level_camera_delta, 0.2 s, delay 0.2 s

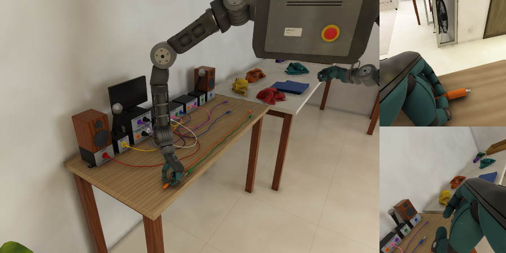R 608 357 1193, -81 44 40, 37 -15 92, 9, tips 18 30 106, 18 64 108, 7 43 75, -10 40 66. L -96 726 852, -27 88 -39, -83 -1 56, 0, tips 18 -36 105, 19 -53 107, 7 -44 67, -10 -41 58. Base. Camera 726, 0 46 89, 100 1 0

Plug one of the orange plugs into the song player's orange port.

R500500500500500500501t500500500i499500500m500500500r500500500 L499473500500500500501t500499500i500502500m500500500r500500501 B500500500
